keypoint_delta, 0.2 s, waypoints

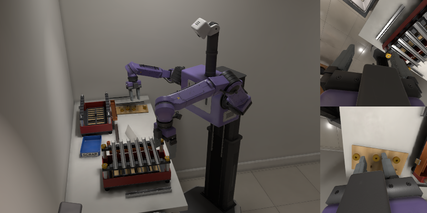R -181 982 2010, 7 98 -18, -89 -1 -45, 40. L 12 814 1159, 0 100 0, -59 0 81, 94. Base. Camera 1975, 0 46 89, 100 1 0

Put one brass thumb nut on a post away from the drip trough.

R542534535509497497513498489 L500500500500500500500499500 B500500500
